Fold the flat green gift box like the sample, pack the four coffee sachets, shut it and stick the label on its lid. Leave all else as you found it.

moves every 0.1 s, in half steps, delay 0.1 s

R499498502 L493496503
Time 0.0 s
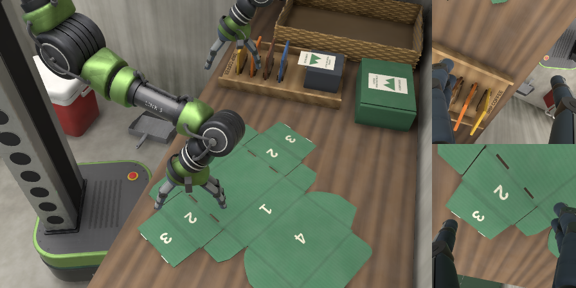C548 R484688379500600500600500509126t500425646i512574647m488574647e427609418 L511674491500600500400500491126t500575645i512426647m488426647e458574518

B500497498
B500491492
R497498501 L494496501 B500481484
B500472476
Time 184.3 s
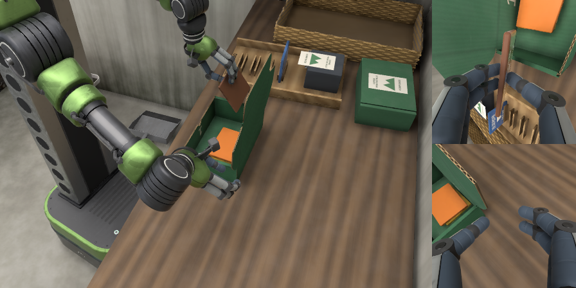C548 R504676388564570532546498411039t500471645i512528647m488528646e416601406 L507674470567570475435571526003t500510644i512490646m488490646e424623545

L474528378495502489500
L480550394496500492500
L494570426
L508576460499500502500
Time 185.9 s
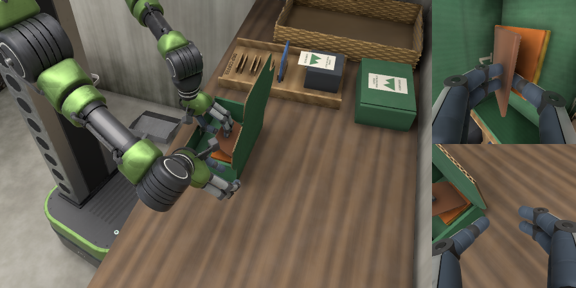C548 R504676388564570532546498411039t500471645i512528647m488528646e416602406 L504697444566571474434571526003t500511645i512491645m488491645e437622526

L502498501503500509500t500499500i500501500m500501500
L503498499506500516500t500501500i500498500m500498500
L502498501508500517500i500499500m500499500
L500494500508500520500t500500499i500498500m500498500
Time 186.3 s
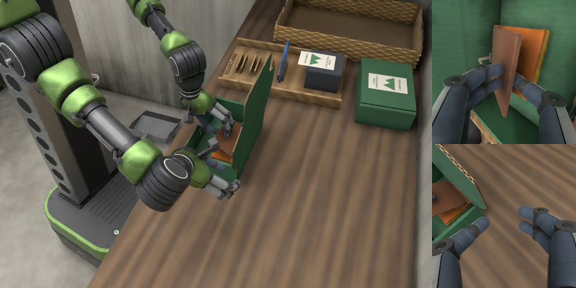C548 R504676388564570532546498411039t500471645i512528647m488528646e416602406 L505697444563574475431567527006t500513646i512490645m488490645e438622524

L499488502508500520500t500502499i500498500m500497500
L493472503t500508499i500490500m500490500
L489452509t500506500i500492501m500493501
L485430536503500507500
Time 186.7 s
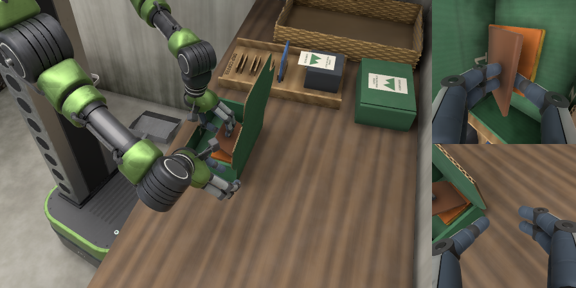C548 R504676388564570532546498411039t500471645i512528647m488528646e416602406 L504694444554582479424558530017t500518645i512485646m488484645e440621522

L487418566503500507500i500498501
L497428597
L510450618
L525470628499500497500
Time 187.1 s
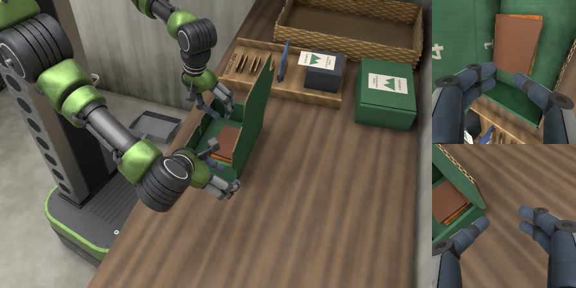C548 R504676388564570532546498411039t500471645i512528647m488528646e416602406 L502683452551583480422555531022t500520645i512481647m488481646e437622528

L537480631
L550486626499498494500
L562492619
L580496603501496498500
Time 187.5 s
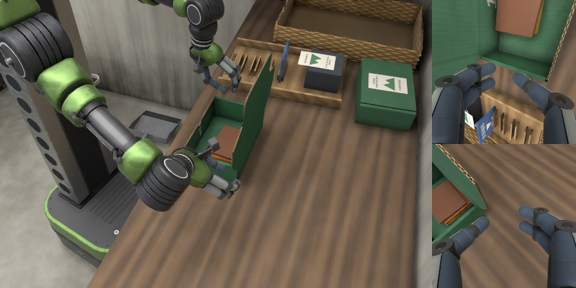C548 R504676388564570532546498411039t500471645i512528647m488528646e416602406 L508679474552583479423556530022t500520645i512481647m488481646e429623539

L598498588503494502500
L612498573504492505500
L619498566503490507500
L621498565503490507500
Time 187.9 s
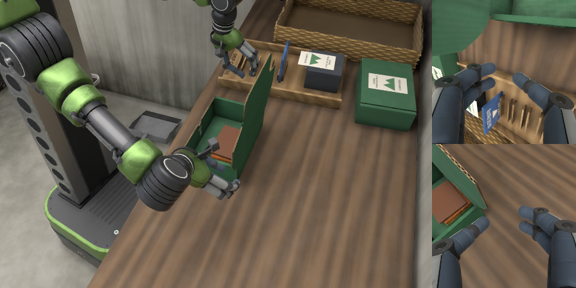C548 R504676388564570532546498411039t500471645i512528647m488528646e416602406 L523679489552583481422555529022t500520645i512481647m488481646e432623537

L614498570503490507500
L603496584502492504500
L585498599
L564500613
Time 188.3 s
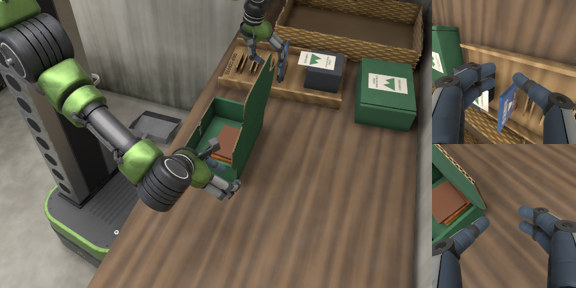C548 R505676388564570532546498411039t500471645i512528647m488528646e416602406 L545679503549586484418552525022t500520645i512481647m488481646e450621533

L546504618503498499500
L530504609
L518506592
L507504558
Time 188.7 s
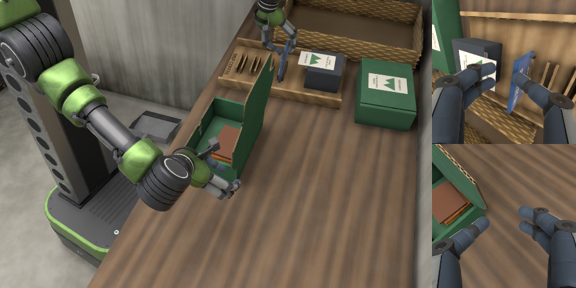C548 R504676388564570532546498411039t500471645i512528647m488528646e416602406 L553679522549586485418551524022t500520645i512481647m488481646e454620536

L501500530
hold
hold
hold
